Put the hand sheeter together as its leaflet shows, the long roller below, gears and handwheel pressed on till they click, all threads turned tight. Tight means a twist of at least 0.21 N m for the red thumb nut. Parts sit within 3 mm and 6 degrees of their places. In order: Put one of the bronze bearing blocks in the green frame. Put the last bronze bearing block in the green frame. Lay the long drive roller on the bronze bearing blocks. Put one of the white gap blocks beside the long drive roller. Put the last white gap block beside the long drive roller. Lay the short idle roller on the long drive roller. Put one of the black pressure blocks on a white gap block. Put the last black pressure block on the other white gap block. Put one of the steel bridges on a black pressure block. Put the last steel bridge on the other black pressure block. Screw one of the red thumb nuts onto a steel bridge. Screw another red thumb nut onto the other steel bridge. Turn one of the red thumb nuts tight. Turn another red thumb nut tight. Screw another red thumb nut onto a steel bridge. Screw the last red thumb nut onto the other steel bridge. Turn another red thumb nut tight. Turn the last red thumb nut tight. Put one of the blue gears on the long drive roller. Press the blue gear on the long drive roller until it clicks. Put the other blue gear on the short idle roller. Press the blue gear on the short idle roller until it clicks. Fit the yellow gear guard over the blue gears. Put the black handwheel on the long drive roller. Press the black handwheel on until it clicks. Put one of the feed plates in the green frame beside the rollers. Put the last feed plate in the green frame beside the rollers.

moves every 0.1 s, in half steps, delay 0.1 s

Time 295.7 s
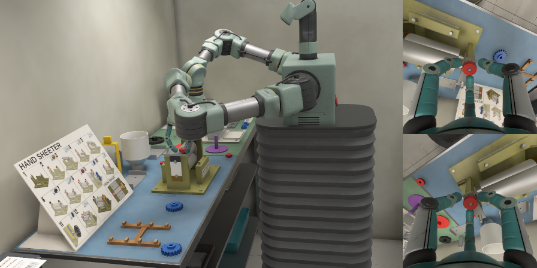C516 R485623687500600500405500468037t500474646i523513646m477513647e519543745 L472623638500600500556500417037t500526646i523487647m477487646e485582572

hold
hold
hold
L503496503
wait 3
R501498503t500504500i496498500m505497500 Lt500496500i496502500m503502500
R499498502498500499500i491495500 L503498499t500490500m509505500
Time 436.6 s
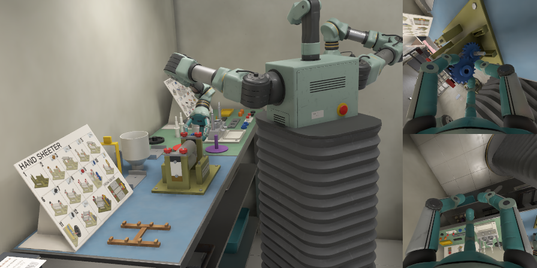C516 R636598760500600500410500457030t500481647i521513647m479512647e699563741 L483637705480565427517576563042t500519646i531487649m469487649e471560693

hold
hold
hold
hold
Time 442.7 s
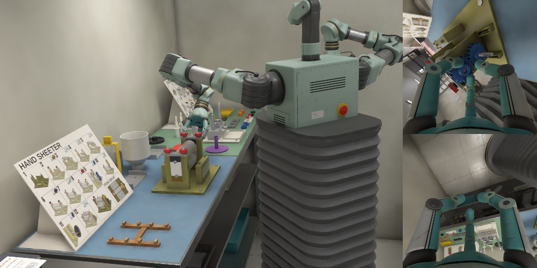C516 R636599760500600500409500458030t500481647i521513647m479512647e699563741 L481637700480567428517574565028t500519646i521491646m479491646e466559688

Li500487502m500487502
L494502478i500483504m500483504
hold
L499498493500500500500
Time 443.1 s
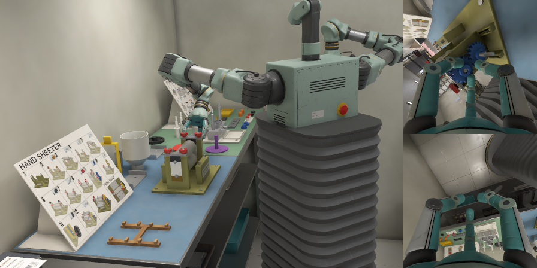C516 R636599760500600500409500458030t500481646i521513647m479512647e699563741 L481637699480568429518574565028t500519646i521491645m478491645e465559687

L499500493
L498500488
hold
hold
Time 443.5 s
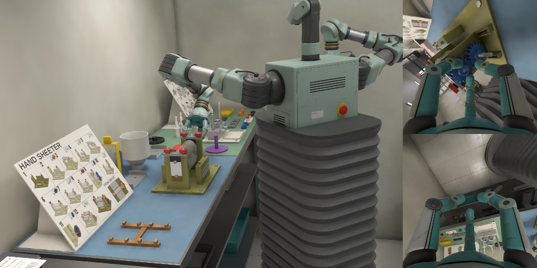C516 R636598760500600500410500457030t500481646i521513647m479512647e699563741 L481637700480568430519573566029t500519646i520488647m479489647e466559687

L498498484497498501500
Li501500499m500499499
L501492498i501500500m500499500
L505478519i500499500m500499500
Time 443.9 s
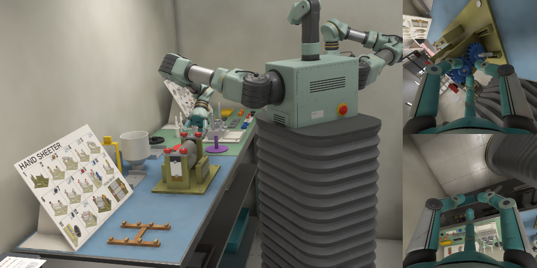C516 R636598760500600500410500457030t500481647i521513647m479512647e699563741 L481637700480568429518573565029t500519646i520488647m479489647e466559687

L497458529503492508500t500502500i501497501m498498501
L481440520511480520500t500507500i504497500m496497500
L456440502521468532500t500507500i503498500m497498500
L436452487527460541500i502499500m499499500
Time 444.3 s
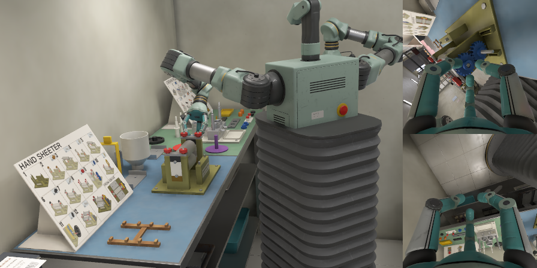C516 R636598760500600500410500457030t500481647i521513647m479512647e699563741 L480631703481568430511573568033t500522646i522487647m478488647e468554688

L426466481529454544500
L426474481531450545500
L430480482533448546500
L433482484534446544500
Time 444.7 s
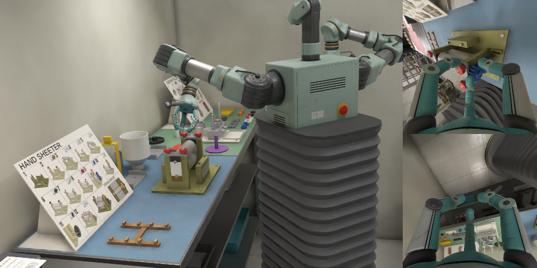C516 R636598760500600500409500457030t500481646i521513647m479512647e699563741 L468623702480575437472557577038t500527646i524486647m476487647e462549677

L437484485533444541500
L440484484534444540500
L440486484534442540500
L440486484534440538500
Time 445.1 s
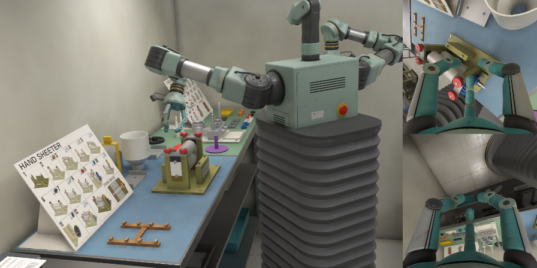C516 R636598760500600500409500457030t500481647i521513647m479512647e699563741 L456621700479582447433527569038t500527646i524486647m476487647e456549665

L441486485535438536500
L443486486534438533500
L444486484535436531500
L443486486536434528500
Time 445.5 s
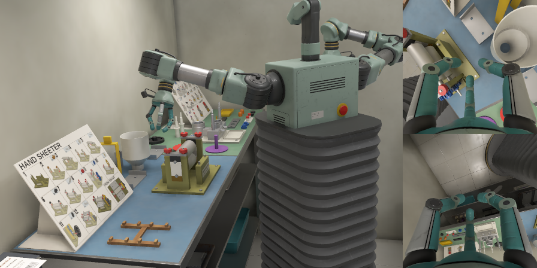C516 R636598760500600500409500457030t500481647i521513647m479512647e699563741 L444619698478588458408496539038t500527646i524486647m476487647e451551653

L443486486537434526500
L441486485535434525500
L442486483534432522500
L441484485534432518500
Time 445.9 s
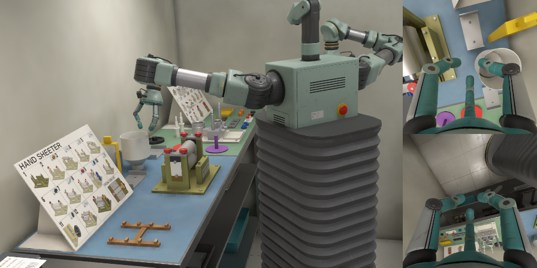C516 R636598760500600500409500457030t500481647i521513647m479512647e699563741 L434617696478593470403475495038t500527646i524486647m476487647e448555643

L441484485534432516500
L440486484534432516500
L438486483533432514500
L436484483534432512500
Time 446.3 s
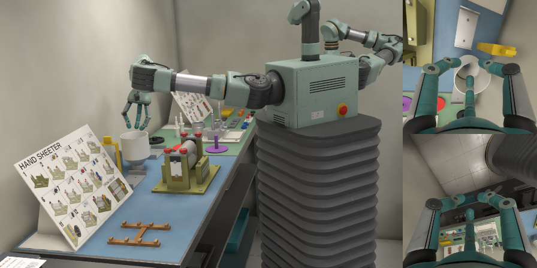C516 R636598760500600500410500457030t500481646i521513647m479512647e699563741 L422615693479596481419472448038t500527646i524486647m476487647e447559635

L431484483534432507500
L428486481535434505500
L426490481531438504500
L426494481527442502500
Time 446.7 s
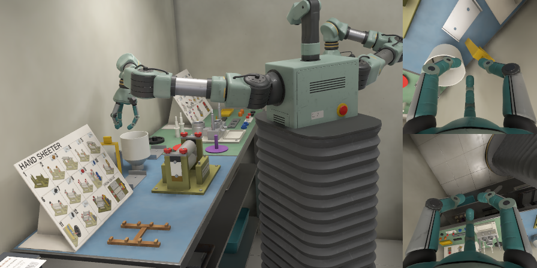C516 R636598760500600500410500457030t500481647i521513647m479512647e699563741 L409612691479598493452484414038t500527646i524486647m476487647e446563629

L437502485521454502500
L455512488514470502500
L475514492508484501500
hold
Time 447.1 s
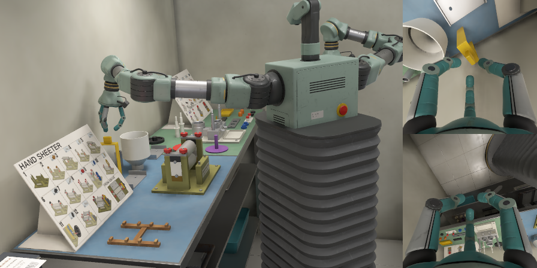C516 R636598760500600500409500457030t500481646i521513647m479512647e699563741 L397613688480598501481497402038t500527646i524486647m476487647e446565628

L499500497
hold
hold
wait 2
L504496502
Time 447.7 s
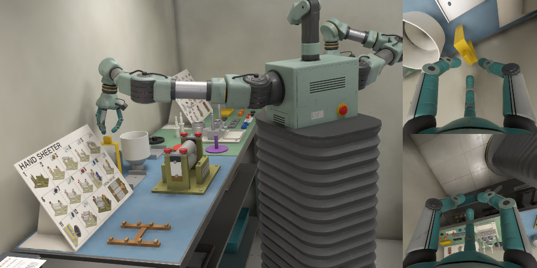C516 R636598760500600500410500457030t500481647i521513647m479512647e699563741 L395615688479598502483498401038t500527646i524486647m476487647e446566628

L506496502
L506496502
hold
hold
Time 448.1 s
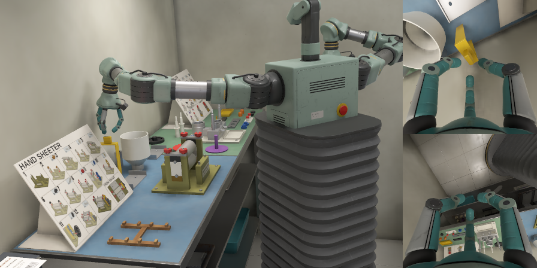C516 R636598760500600500410500457030t500481647i521513647m479512647e699563741 L396614689479598502483498401038t500527646i524486647m476487647e446566628

L502508505503502499500
L503520510504502500500
L503530510
L502534505
L504532502
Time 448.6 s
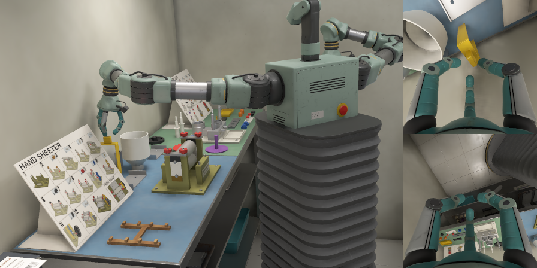C516 R636598760500600500410500457030t500481647i521513647m479512647e699563741 L396618690479598504483500402038t500527646i524486647m476487647e445567629

L503524499
hold
L503502499
L503498499
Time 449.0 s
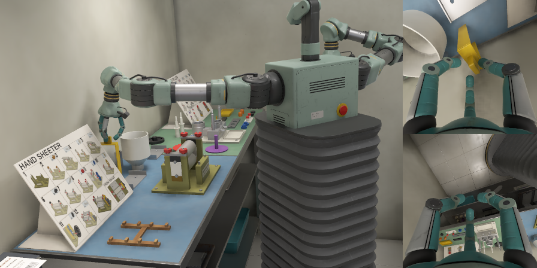C516 R636598760500600500410500457030t500481646i521513647m479512647e699563741 L396623691479598504482500402038t500527646i524486647m476487647e445570628

hold
hold
Lt500489500i491505501m509505501
hold
Lt500491500i490506500m510505500
